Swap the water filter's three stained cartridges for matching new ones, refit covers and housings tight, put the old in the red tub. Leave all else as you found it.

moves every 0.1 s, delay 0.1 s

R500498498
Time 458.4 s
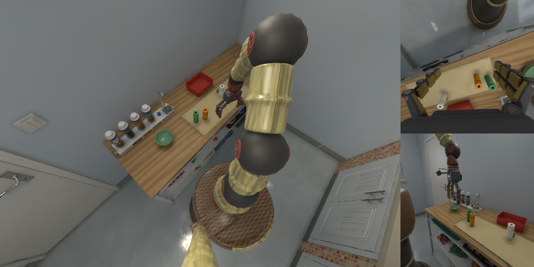C562 R542694395500600499413500451132e537546326

B502500505
B507501518
B513503535
B518504550
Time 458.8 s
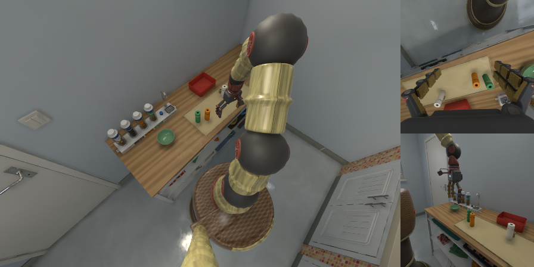C562 R541694396500600500413499451132e535546327

B522505560
B524505565
B523505563
B520505555
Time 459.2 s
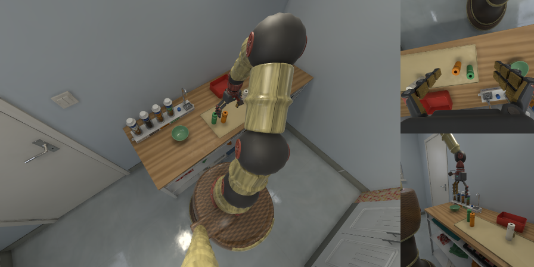C562 R542694395500600499413500451132e537546325

B516504543
R501498497 B510502527
hold
hold
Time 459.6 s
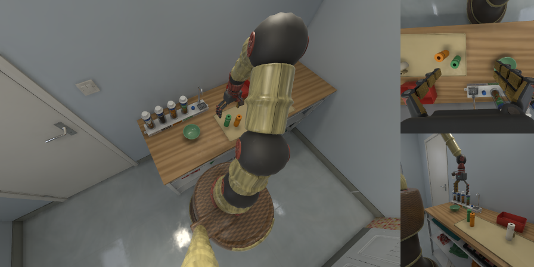C562 R543694394501600499413500451132e539546325

hold
hold
hold
hold
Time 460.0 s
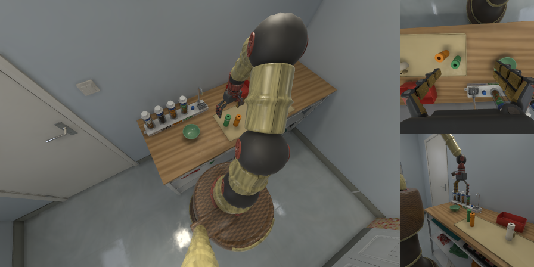C562 R542694395500600499413500451132e537546326

hold
hold
R496498500500502500500
R489499503500504500460
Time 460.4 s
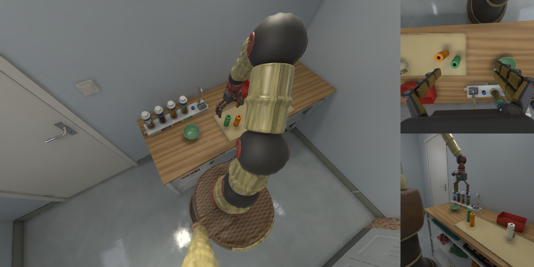C562 R541694395500600499412500452132e537546326

R479500507500507500460
R470500511500510500460
R460500513500513500500
R452500512501516500460
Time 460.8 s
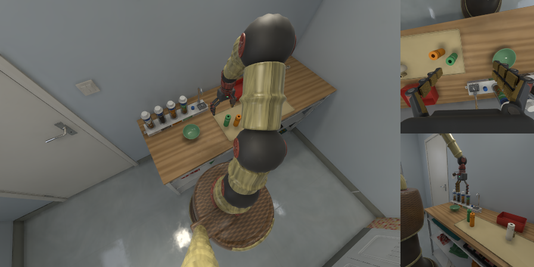C562 R529695400501600499406500466119e531548330

R447500510501518501460
R446499508500518501460
R446499506500518501460
R446499505501518501468
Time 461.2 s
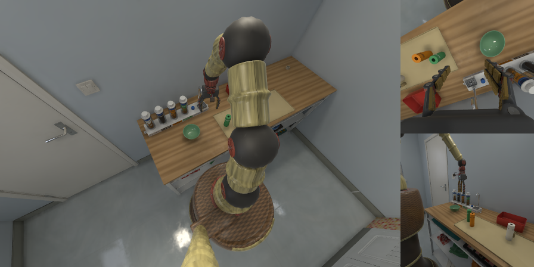C562 R506695404501600499400501493090e520551333

R446499502501518501500
R446499501500519501500
R446499499500519501500
R447499498501518501500
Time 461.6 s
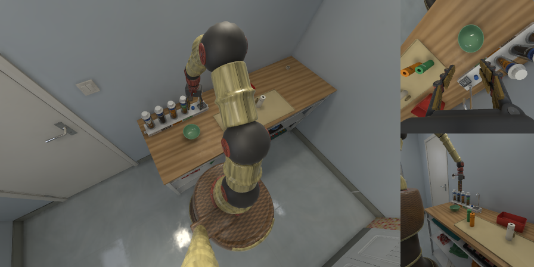C562 R482695405501600499402501521060e509554334

R448498496500518502500
R449497495500519502500
R450497495500519501500
R450498494500518501500
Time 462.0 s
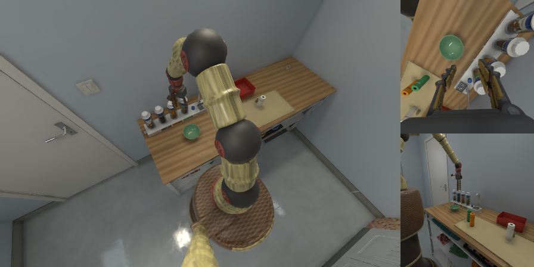C562 R460695403501600499412501548060e498557334

R451499493500518501500
R452498493500519501500
R453497493500519501500
R454497494501519501500
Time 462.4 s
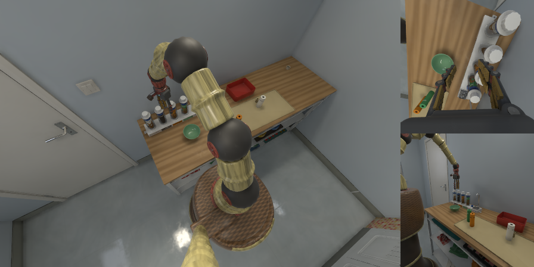C562 R438695400501600499429501570060e488562333

R455498495501518501500
R455497496500518502500
R456497498500519501500
R458498500500519501500
